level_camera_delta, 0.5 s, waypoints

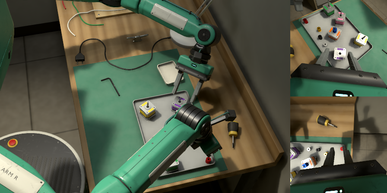R 207 994 570, 38 91 19, 44 0 -90, 26. L 141 1008 770, -33 76 -56, -86 1 52, 57. Base. Camera 1087, 1 80 60, 100 -1 0

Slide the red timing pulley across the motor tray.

R506532494500516500500 L502496523498491502500 B500500500
